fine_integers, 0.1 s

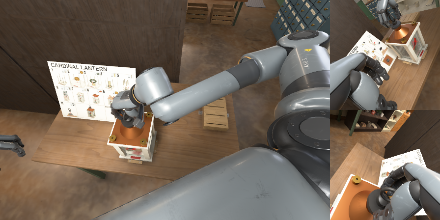R 410 -15 1128, 1 -1 -100, 70 72 0, 41, tips 17 17 124, 26 75 125, 6 75 125, -13 41 63. L 385 328 1168, -1 1 -100, -50 87 1, 45, tips 17 -16 123, 26 -77 125, 6 -77 125, -13 -40 66. Base. Head -23 57. Camera 114 -29 1593, 50 -21 -84, -39 -92 0
41023,-1475,112784,11800,29031,-45,4133,1688,1734,12381,2610,7509,12470,560,7524,12454,-1329,4138,6298,38478,32799,116787,8099,-30317,-112,4454,1687,-1619,12341,2630,-7721,12479,560,-7725,12482,-1312,-4031,6642,0,0,0,-4014,10008

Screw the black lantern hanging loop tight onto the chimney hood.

41076,-1422,112874,5601,30921,111,4058,1716,1761,12397,2595,7498,12426,560,7531,12390,-1329,4041,6649,38521,32896,116774,8100,-30316,-107,4451,1679,-1630,12341,2680,-7700,12479,560,-7710,12477,-1330,-4015,6624,-8,-4,1,-4008,10007
